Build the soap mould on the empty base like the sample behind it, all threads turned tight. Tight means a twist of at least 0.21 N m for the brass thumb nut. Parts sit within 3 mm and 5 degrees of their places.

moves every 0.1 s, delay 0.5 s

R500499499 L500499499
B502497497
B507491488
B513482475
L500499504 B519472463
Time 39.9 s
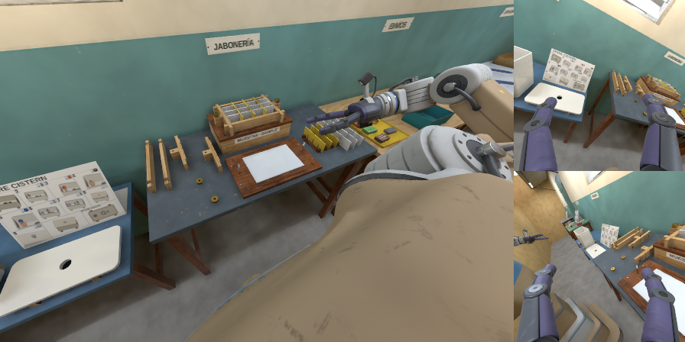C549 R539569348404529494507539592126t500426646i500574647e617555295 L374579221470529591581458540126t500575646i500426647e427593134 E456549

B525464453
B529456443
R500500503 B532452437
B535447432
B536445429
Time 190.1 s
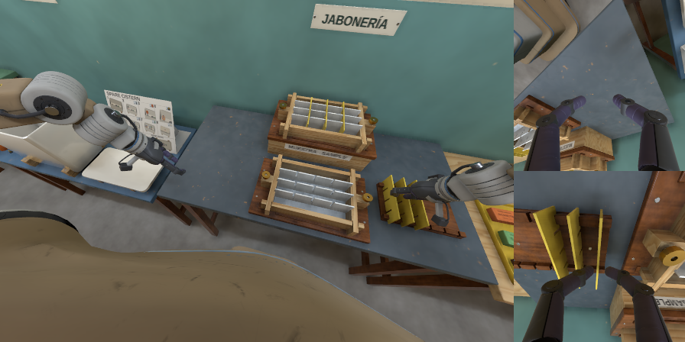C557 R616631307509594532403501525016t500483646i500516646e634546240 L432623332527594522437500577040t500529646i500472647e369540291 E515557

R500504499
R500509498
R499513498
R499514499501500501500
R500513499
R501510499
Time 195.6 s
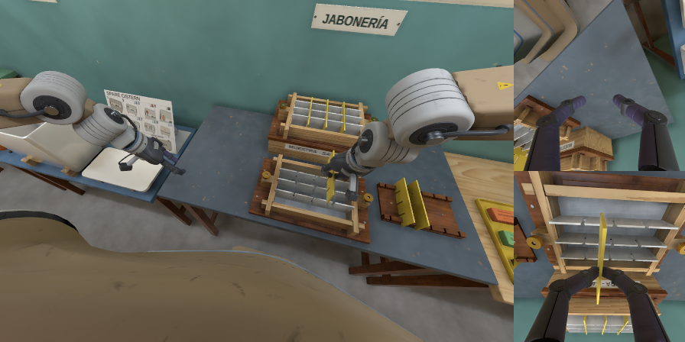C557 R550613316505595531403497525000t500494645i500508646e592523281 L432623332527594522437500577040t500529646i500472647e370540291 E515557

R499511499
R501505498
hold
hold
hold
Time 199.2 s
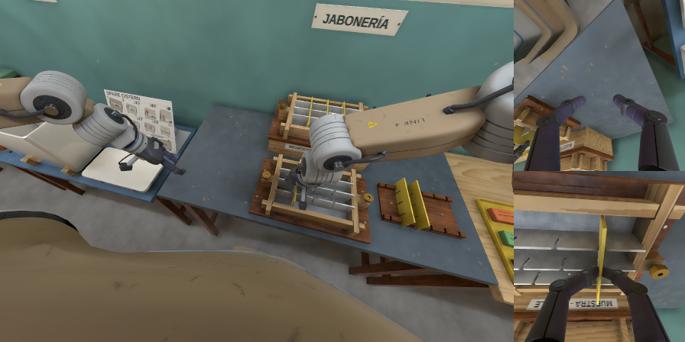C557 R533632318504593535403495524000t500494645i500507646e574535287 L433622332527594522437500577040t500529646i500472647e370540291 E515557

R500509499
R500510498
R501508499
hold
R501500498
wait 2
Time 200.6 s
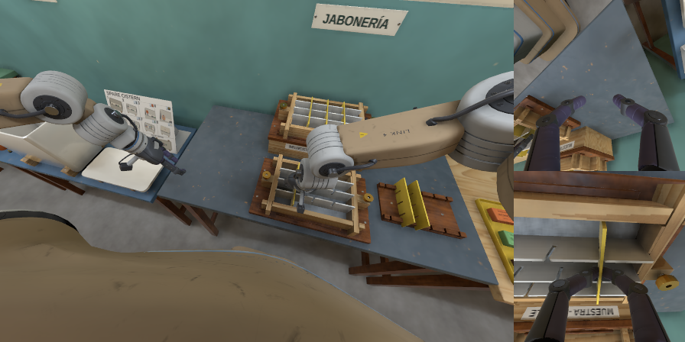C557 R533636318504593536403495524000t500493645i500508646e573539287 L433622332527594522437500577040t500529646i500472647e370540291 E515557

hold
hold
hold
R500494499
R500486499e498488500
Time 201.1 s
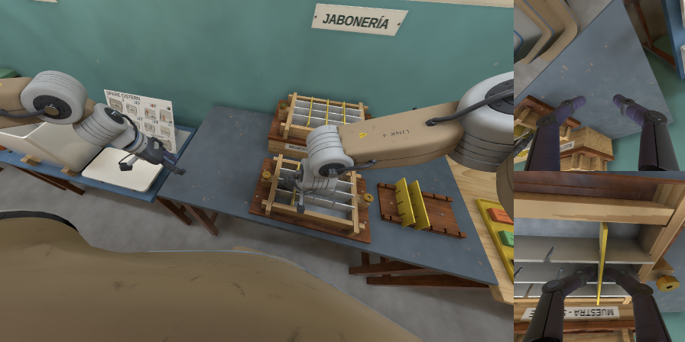C557 R533637318504593536403495524015t500484646i500516646e573539287 L433622332527594522437500577040t500529646i500472647e370540291 E515557

R506479498
R516474497
R530476495499501499500
R543483493
R550489492
R552491491e544490483
R552492491499500499500
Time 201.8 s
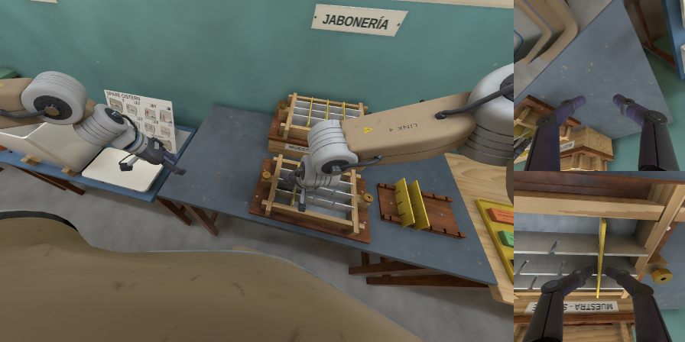C557 R534631318504593536403495524016t500483646i500516647e577533286 L433623332527594521437500577040t500529646i500472647e370540291 E515557

R551493491
R552495492499501499500
R552498492
R552500491500500498500e535500469
R553502491500500498500
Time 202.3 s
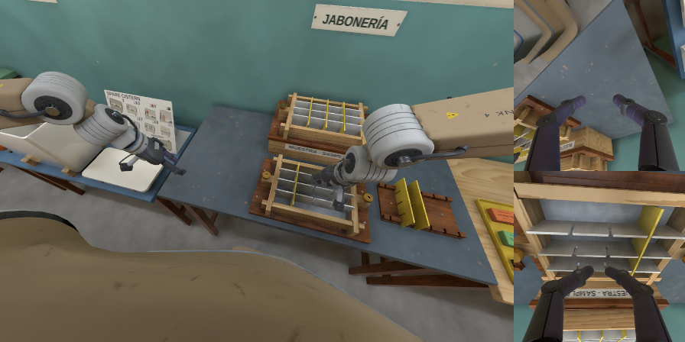C557 R558623314505594535403496524016t500483646i500516647e600526278 L432623332527594521437500577040t500529646i500472647e369540291 E515557

R553505492e533514464
R552508492
R553511491500501499500
R551512491e519516468
R547512492500501499500e515518472
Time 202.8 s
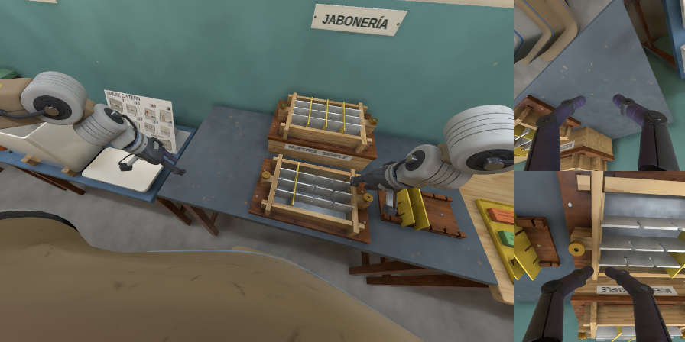C557 R586622310507594534403498525016t500483646i500516647e621526261 L432623332527594521437500577040t500529646i500472647e369540291 E515557

R541510493e510512479
R532507495500500499500
R522505496
R513502497
R505500498
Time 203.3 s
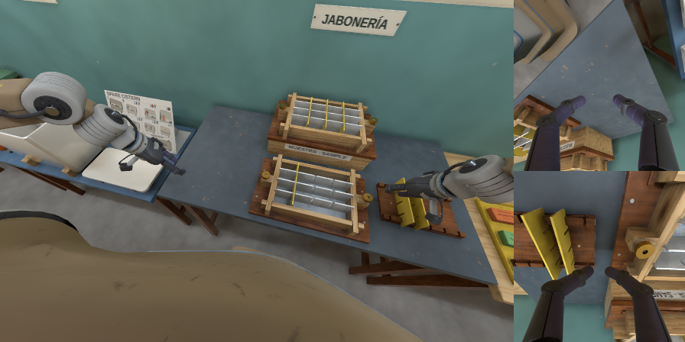C557 R613628306508594533403499526016t500483646i500516647e634535242 L432623332527594522437500577040t500529646i500472647e369540291 E515557

hold
hold
hold
hold
hold
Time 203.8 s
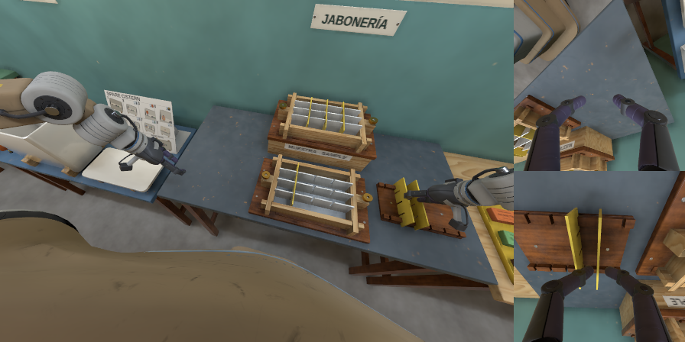C557 R627632304509594533403500526016t500483646i500516647e636537237 L432623332527594522437500577040t500529646i500472647e369540291 E515557

R499498500
hold
hold
R499499499
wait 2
R500504498
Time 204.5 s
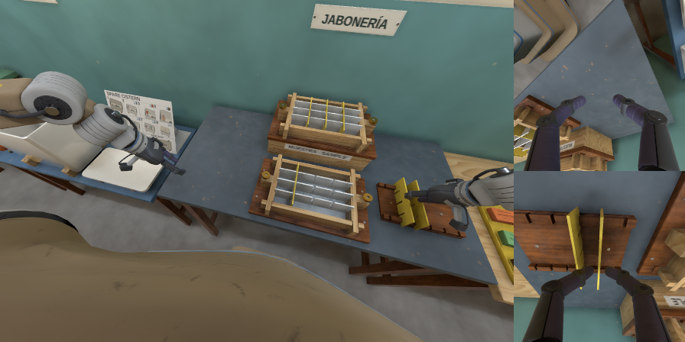C557 R626632305509594533403500526016t500483646i500516647e636537237 L432623332527594522437500577040t500529646i500472647e369540291 E515557

R500509498
R500513498
R500514499
R500513498e498512503
R500510498e499512501
hold
R500500499
hold
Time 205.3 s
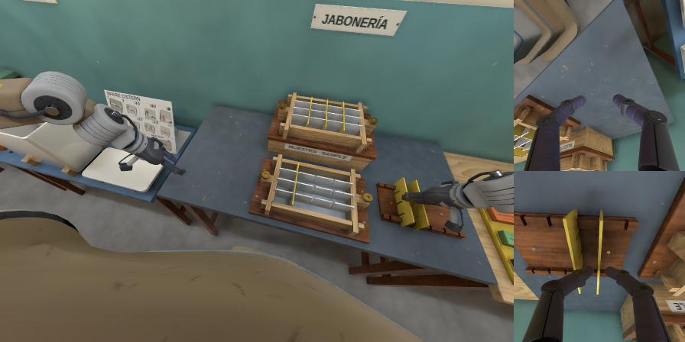C557 R626636304509594533403500526016t500483646i500516647e635540238 L432623332527594522437500577040t500529646i500472647e369540291 E515557

Rt500505500i500495500
hold
Rt500506500i500494500
Rt500505500i500494500
Rt500505500i500494500
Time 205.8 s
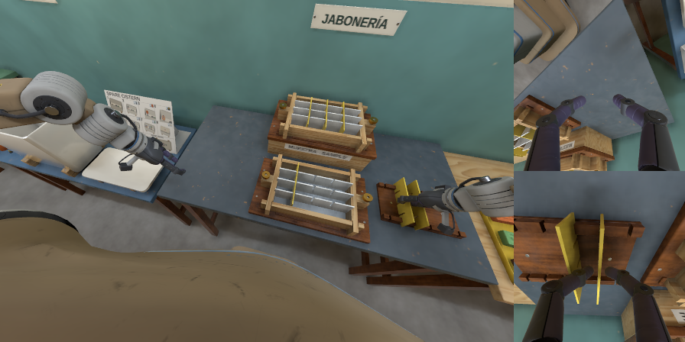C557 R626640304509594533403500526016t500483646i500516647e635543238 L432622332527594522437500577040t500529646i500472647e369540291 E515557

Rt500505500i500494500
Rt500510495i500485492
Rt500519489i500471482
Rt500526483i500462472
R499494499t500525484i500464474
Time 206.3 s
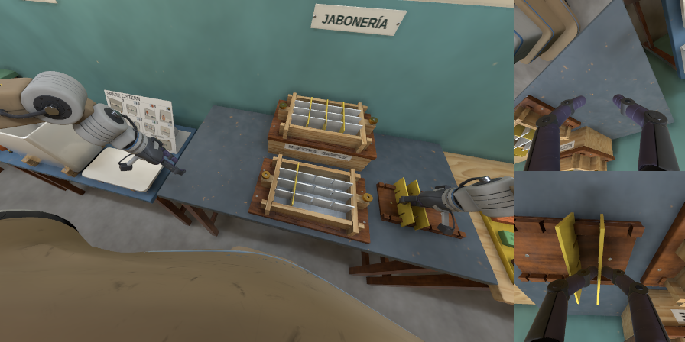C557 R626640304509594533403500526002t500491647i500509647e635543238 L432622332527594522437500577040t500529646i500472647e369540291 E515557

R499488499t500526484i500462473
R500482499
R500479499
R500481499
R500485499
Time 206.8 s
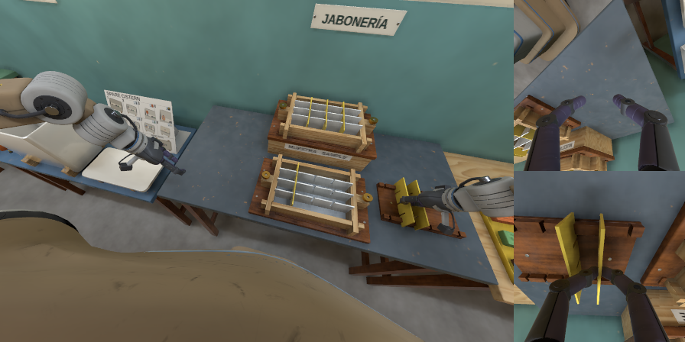C557 R626639304509594533403500526000t500493645i500507646e635542238 L432622332527594522437500577040t500529646i500472647e369540291 E515557

R500491500
R500496500
hold
hold
R493494499
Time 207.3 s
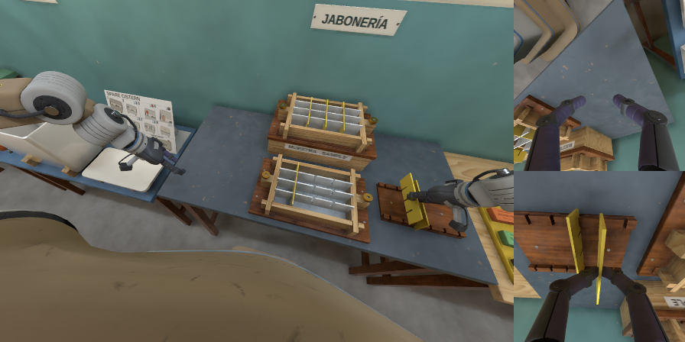C557 R626631304509594533403500526000t500494645i500507646e636539235 L432622332527594522437500577040t500529646i500472647e369540291 E515557

R485489500
R476484502
R468479504499500501500
R461476504e490484523
R455475504499499501500
R453478504499499501500
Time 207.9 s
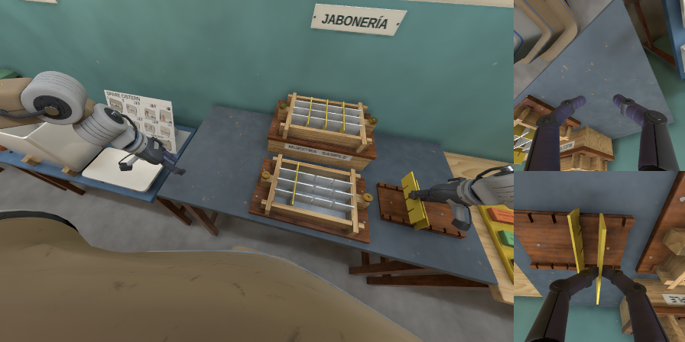C557 R624629304509594533403500526000t500494645i500507646e636538236 L432622332527594522437500577040t500529646i500472647e369540291 E515557

R450482505
R449487505499500502500
R449490505e472489536
R448493505499500502500e467490537
R448495505e464491535
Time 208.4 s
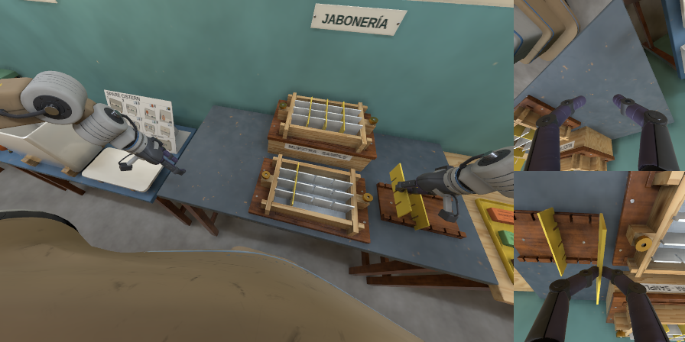C557 R605617307508594532403499525000t500494645i500507646e630530248 L432622332527594522437500577040t500529646i500472647e369540291 E515557

R448496505500499502500e461494532
R448497505500499502500e456489529
R450498504e456490525
R454501504499500502500e459498521
R466509503
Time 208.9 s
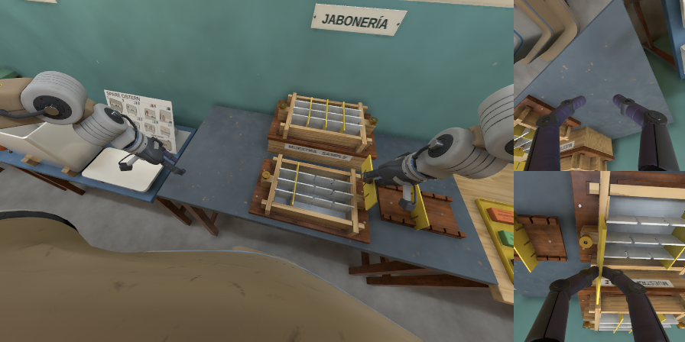C557 R577612310506595531403497525000t500494645i500507646e614525268 L432623332527594522437500577040t500529646i500472647e369540291 E515557

R482516501
R494515499
R499510498
R501505498
hold
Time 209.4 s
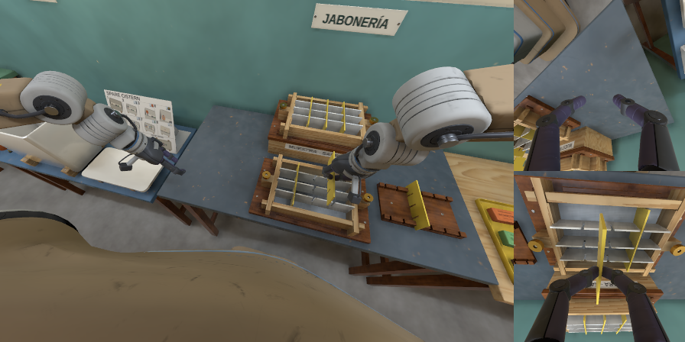C557 R551613314503595530403495525000t500494645i500507646e593523280 L432623332527594522437500577040t500529646i500472647e370540291 E515557

hold
hold
hold
hold
hold
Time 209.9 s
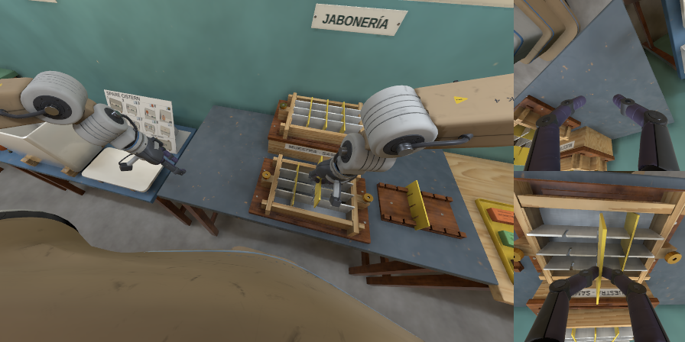C557 R548619314503595530403495525000t500494645i500507646e591527282 L432622332527594522437500577040t500529646i500472647e370540291 E515557

R502498499
hold
R501499498
hold
hold
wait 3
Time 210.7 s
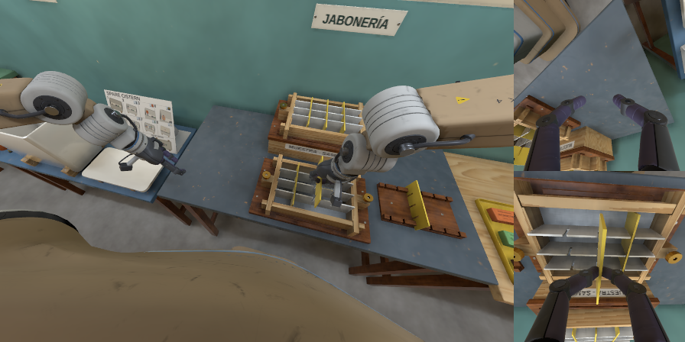C557 R548619314503595530403495525000t500494645i500507646e592527282 L432623332527594522437500577040t500529646i500472647e370540291 E515557

R501502500
R501505500501499501500
R501507499
R501509498
R500509498
R500508499
R501506501
R502504502
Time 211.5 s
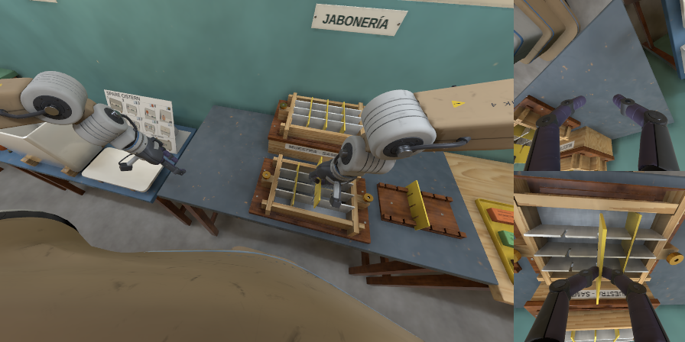C557 R548621314502595531403494524000t500494645i500507646e592529282 L432623332527594522437500577040t500529646i500472647e370540291 E515557

R501504500501500500500
R501505498502500500500t500525485i500462472
R500505497503500500500
R500504496503500499500
R500504496503500499500
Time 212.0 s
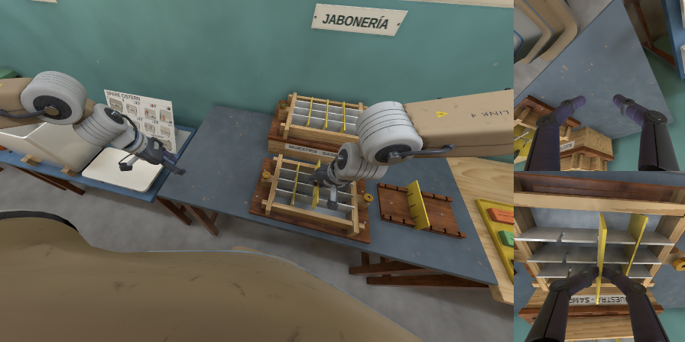C557 R548626315502595531403494524000t500494645i500507646e592532283 L432623332527594522437500577040t500529646i500472647e370540291 E515557

R500505497503500500500
R500507498
R501507498
R501504498
hold
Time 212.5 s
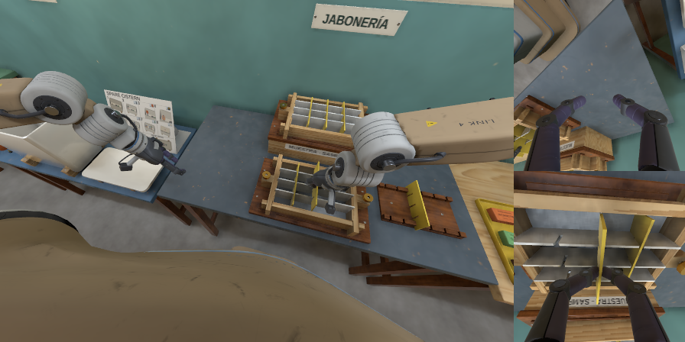C557 R548629314503594535403494523000t500493645i500507646e591535283 L432623332527594522437500577040t500529646i500472647e370540291 E515557

hold
R501504498
R501509498
R500510499
R500508499e496504501
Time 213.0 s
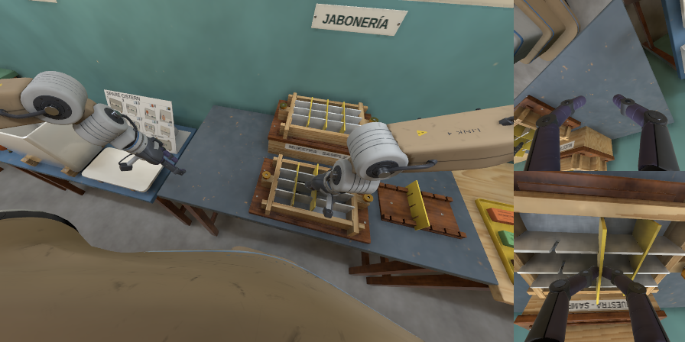C557 R548632314502593536403493523000t500493645i500507646e591537283 L432623332527594522437500577040t500529646i500472647e370540291 E515557

Re496500500 Le500498502
R501500498
R501500499500500500500
hold
Rt500519490i500470481
Rt500507497i500489495
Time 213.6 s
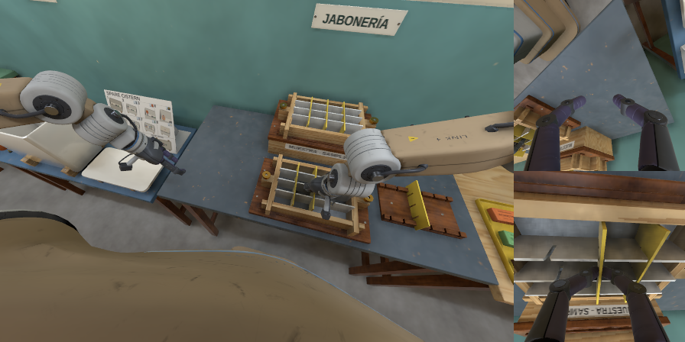C557 R548635314502593536403494523000t500494645i500507646e590539284 L432621332527594522437500577040t500529646i500472647e369539290 E515557

Rt500499500i500501500
Rt500497500i500503500
Rt500495500i500504500
Rt500491500i500507500
Rt500493500
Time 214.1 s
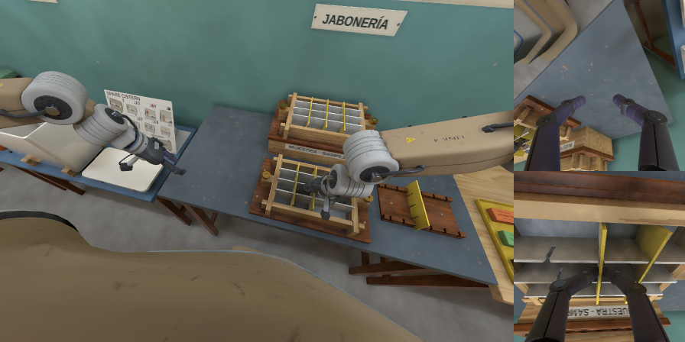C557 R548636314503593536403494523000t500493646i500508647e590540284 L433623332527594522437500577040t500529646i500472647e370540291 E515557

Ri500504500
Ri500501500
hold
R500497498
R500490498
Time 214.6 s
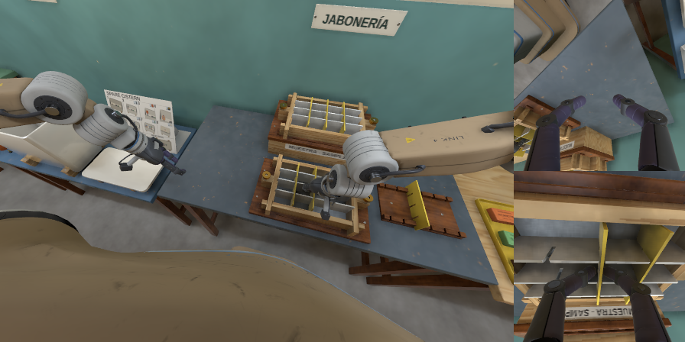C557 R548637314503593536403494523014t500484646i500515647e590540284 L432623332527594521437500577040t500529646i500472647e370540291 E515557

R503481499
R513475498
R526473495500500499500
R541478493499501499500
R551486492499501499500
R555491491
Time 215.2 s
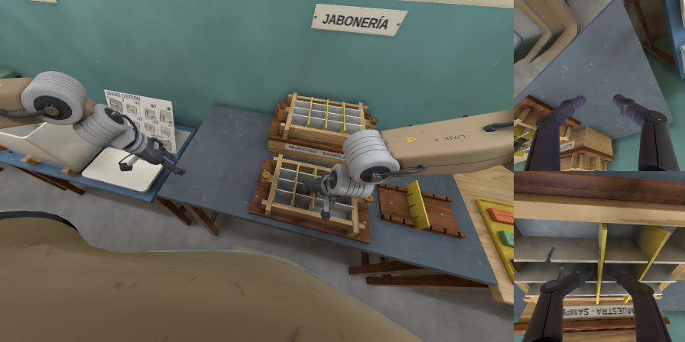C557 R548634314503593536403494523017t500483646i500516647e591537283 L432623332527594522437500577040t500529646i500472647e370540291 E515557

R555492492500500499500e542493466
R554494492499501498500
R555495492
R556498491
R555501491500500499500
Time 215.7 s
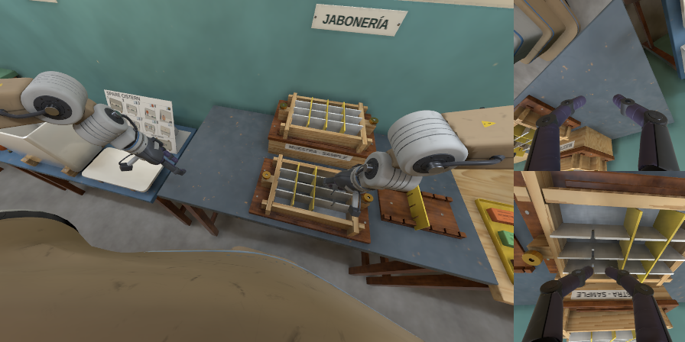C557 R567624311504593536403495524017t500483646i500516647e611530271 L433623332527594522437500577040t500529646i500472647e370540291 E515557

R557505491500501498500e522507463
R554508492
R554511492
R551513492500500498500e510514475
R547513492e507513481
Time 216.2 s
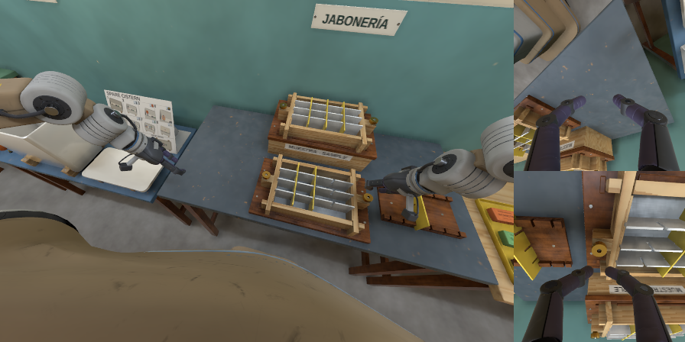C557 R596622307506594535403497525017t500483646i500516647e630531249 L432623332527594522437500577040t500529646i500472647e369540291 E515557

R541511493
R529507496500501499500
R519504497
R509501498
hold
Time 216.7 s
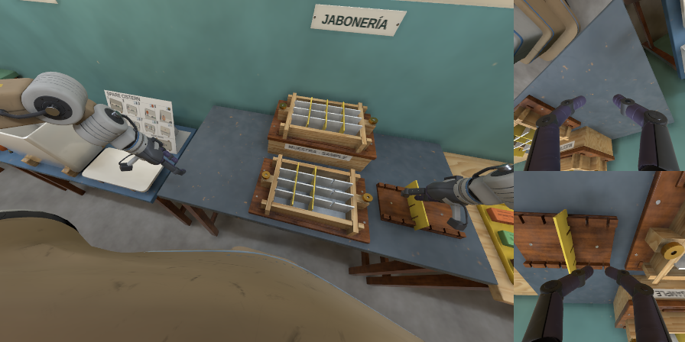C557 R625628303508594534403499525017t500483646i500516647e637536233 L432622332527594522437500577040t500529646i500472647e369540291 E515557

hold
hold
hold
hold
R499498500
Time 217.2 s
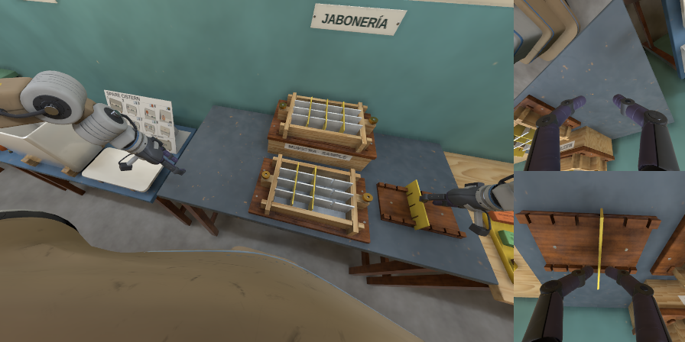C557 R637631302509594534403500526017t500483646i500516647e637538231 L432622332527594522437500577040t500529646i500472647e369540291 E515557

hold
R499499499
R499499499
hold
R499499499
R499504499
R500509498
R500513498500499499500e499510504 Le501499502
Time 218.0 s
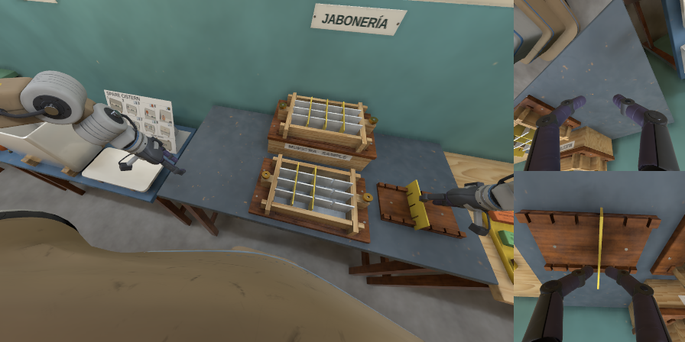C557 R636631302509594534404500526017t500483646i500516647e637538231 L432622332527594522437500577040t500529646i500472647e369540291 E515557

R500515498e498512505
R499513499500500500500
R500509499
R500505499
hold
hold
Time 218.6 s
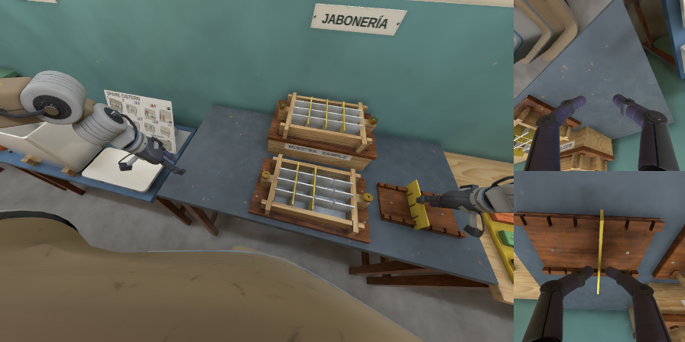C557 R636636302510594533403501525017t500483646i500516647e637541232 L432622332527594522437500577040t500529646i500472647e369539291 E515557

Rt500504501i500494500
hold
Rt500505500i500494500
Rt500506500i500494500
Rt500506500i500494500
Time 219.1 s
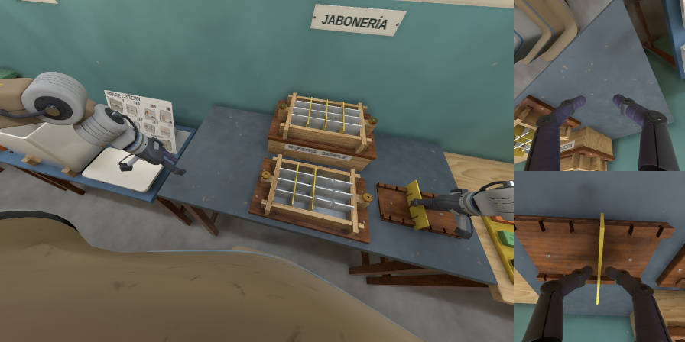C557 R637640302510594533403501526017t500483646i500516647e637543233 L432623332527594522437500577040t500529646i500472647e369539291 E515557

Rt500506500i500495500
Rt500505497i500491496
Rt500515491i500476486
Rt500524485i500464475
Rt500526484i500463473
